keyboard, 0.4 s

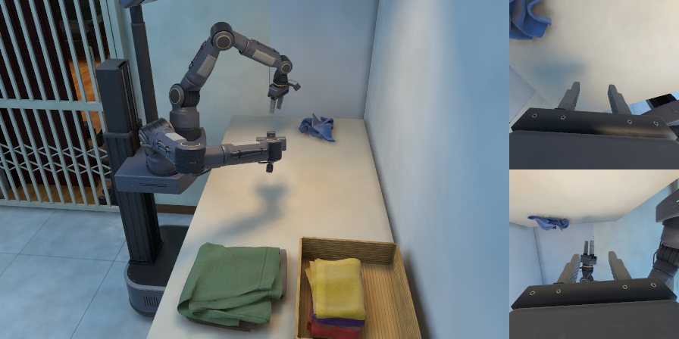R 52 785 1515, 0 31 95, -100 0 0, 50. L 89 812 1891, -14 99 9, -58 -1 -81, 50. Base. Camera 973, -1 52 85, 100 1 0

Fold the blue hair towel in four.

L> d1 f44 w10 i7 q11 j3
